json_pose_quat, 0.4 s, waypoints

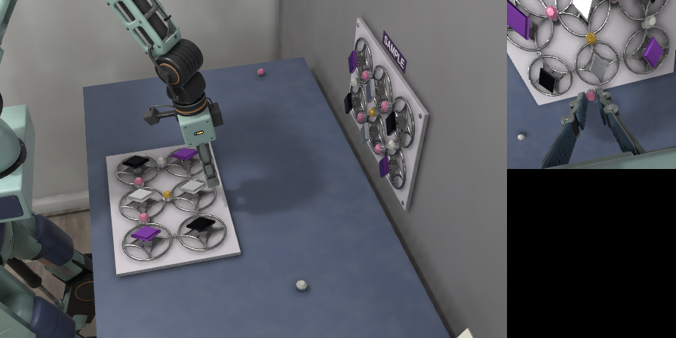R 456 -41 95, 15 1 -99, -2 100 0, 20. Base. Camera 339 -1037 1010, 15 73 -67, 98 -22 -1
{"arm": {"position": [0.456, -0.041, 0.095], "rotation": [0.073, -0.008, 0.997, 0.003], "gripper": 0.020}, "base": [0.000, 0.000, 0.000]}

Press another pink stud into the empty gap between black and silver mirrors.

{"arm": {"position": [0.417, -0.070, 0.064], "rotation": [0.068, -0.008, 0.998, 0.001], "gripper": 0.018}}
